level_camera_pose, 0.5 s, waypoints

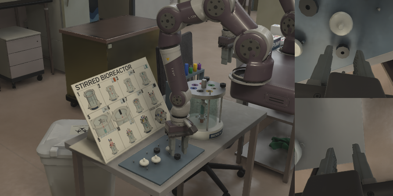R 383 549 1718, 0 100 0, 65 0 76, 30. L 117 739 1204, 0 100 0, 96 0 29, 38. Base. Camera 782, 0 40 92, 100 0 0
R596637679500600500565500576030 L529685551500600500596500529038 B500500500

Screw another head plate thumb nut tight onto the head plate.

L529688551499600500596501529038
